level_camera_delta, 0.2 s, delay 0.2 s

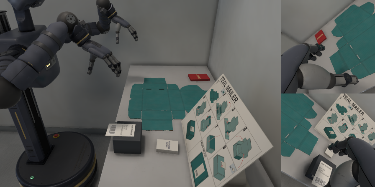R -151 340 751, 0 100 0, 100 0 -4, 96, tips 15 -12 123, 21 106 124, 4 106 125, -13 107 122, -28 104 102. L -101 330 1176, 0 100 0, -100 0 4, 88, tips 57 -17 122, 23 -122 117, 4 -118 123, -13 -113 120, -29 -104 102. Base. Camera 1380, -1 51 86, 100 1 0

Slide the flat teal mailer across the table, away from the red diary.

R500500500 L500500500500500500442t503416453i504478481m500464479r496468478l489483485 B500500500
